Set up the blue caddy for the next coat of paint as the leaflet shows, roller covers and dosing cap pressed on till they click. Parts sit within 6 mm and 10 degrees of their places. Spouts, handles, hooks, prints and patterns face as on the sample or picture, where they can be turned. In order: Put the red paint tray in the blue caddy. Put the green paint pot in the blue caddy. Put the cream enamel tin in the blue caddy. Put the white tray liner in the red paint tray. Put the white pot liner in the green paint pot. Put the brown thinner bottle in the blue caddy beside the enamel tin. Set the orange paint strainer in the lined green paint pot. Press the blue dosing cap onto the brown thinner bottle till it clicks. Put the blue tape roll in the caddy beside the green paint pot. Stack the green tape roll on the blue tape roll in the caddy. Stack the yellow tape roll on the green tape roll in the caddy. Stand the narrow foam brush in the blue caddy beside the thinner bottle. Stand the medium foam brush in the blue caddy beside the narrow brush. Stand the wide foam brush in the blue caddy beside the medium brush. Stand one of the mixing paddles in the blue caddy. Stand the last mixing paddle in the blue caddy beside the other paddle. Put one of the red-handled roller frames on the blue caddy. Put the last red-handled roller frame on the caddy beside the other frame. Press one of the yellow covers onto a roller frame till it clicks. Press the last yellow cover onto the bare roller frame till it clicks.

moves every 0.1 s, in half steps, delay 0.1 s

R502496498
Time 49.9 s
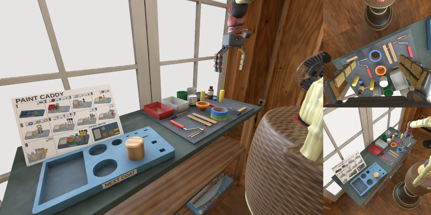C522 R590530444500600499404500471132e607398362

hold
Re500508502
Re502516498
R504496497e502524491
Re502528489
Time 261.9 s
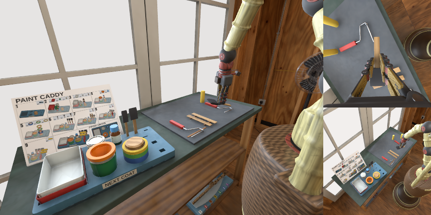C522 R587577461505598521517520404019e599424387

R396486458511532514500
R404492460513532512500
R413494462514530509500
R420496465515526511500e453502481
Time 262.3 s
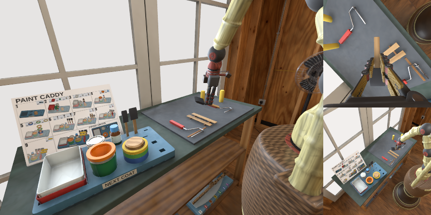C522 R564574453502596529490529405019e589422378

R424496466515526511500e454504483
R422496467517526515500
R418498466518528517500
R413496464519528523500
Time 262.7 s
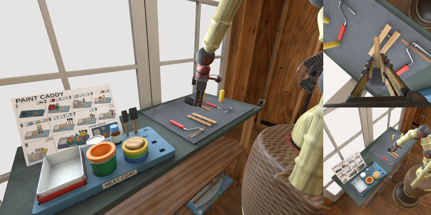C522 R548574446501592540471539412019e580422372

R413496462518528527500
R415498462515524532500
R415496464513522534500
R416496466509520537500
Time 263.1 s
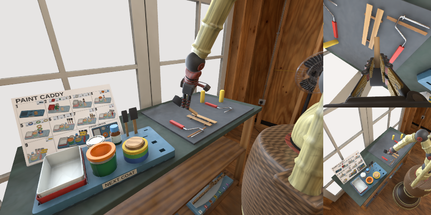C522 R530574439494586551449541424019e576427364

R416494466507520537500
R415494464506518538500
R415494464504516538500
R413496464502514540500
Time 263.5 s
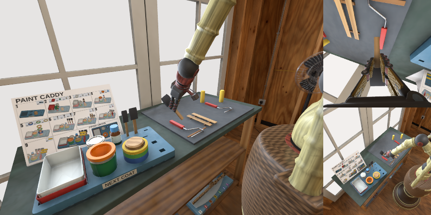C522 R512574433481579558431531435019e575434357

R413494464498512541500e493538477
R413494462494510540500
R411494463490508541500
R416494466489508537500
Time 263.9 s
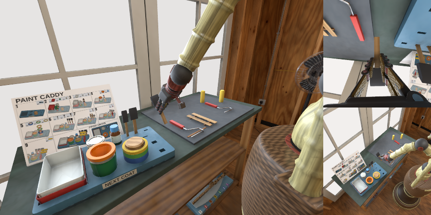C522 R494574426466573559420511441019e574441352

R424494468490508533500
R442494473493506524500
R460494482495506515500
R478494492498504509500
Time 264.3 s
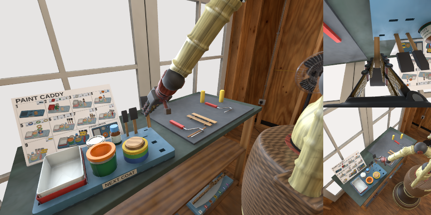C522 R480574420455569557417492445019e573448350

R491496496
R500496498
R502494498500500502500
hold
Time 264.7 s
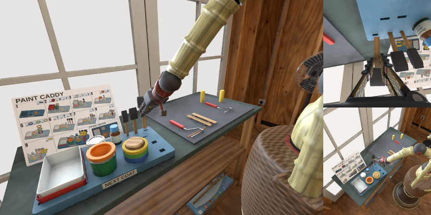C522 R477574419454568557416489446018e573448349

hold
R502496500
hold
hold
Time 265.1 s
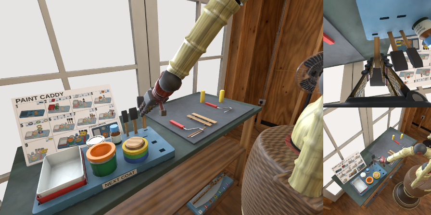C522 R477574419454568557416489446018e573449349

R506496501
hold
hold
hold
hold
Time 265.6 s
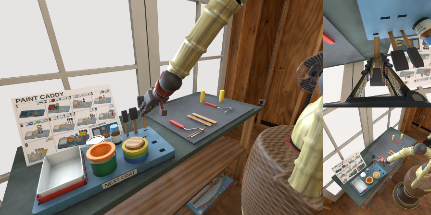C522 R478574420454568557416489446018e573449349

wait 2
R504498497
R505502495500500498500
R505506493499500496500
R505506493499500496500
R502504498
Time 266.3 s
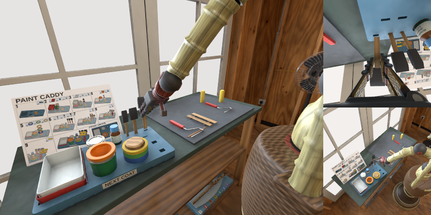C522 R478575419455569557416490447018e572448350

R502502500
R500500502
R500500502
R501500504
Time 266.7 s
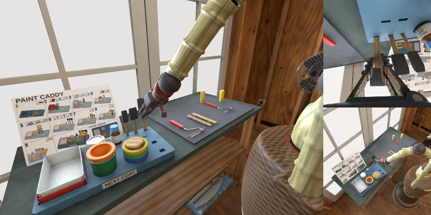C522 R478576419456569557416490446018e571449350

R503500504
R503498504
R502498502
R503500504
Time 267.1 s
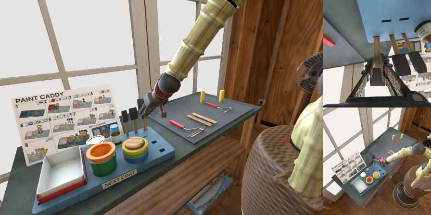C522 R478577420456569557416490446018e571450351

R502500502504500501500
R505498495509500502500
R506498489513500504500
R505496487515502505500
